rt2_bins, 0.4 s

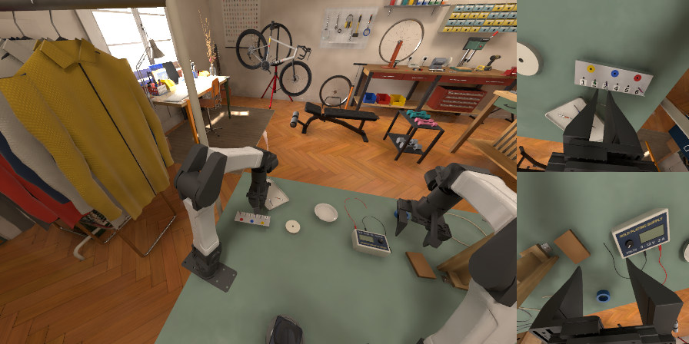R 399 -292 118, 2 1 -100, 4 100 2, 75. L 313 233 70, 0 0 -100, -25 97 0, 16. Camera -84 37 655, 69 33 -65, 43 -90 0

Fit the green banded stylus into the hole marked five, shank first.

0 128 128 128 128 128 128 0 131 114 130 129 126 129 201
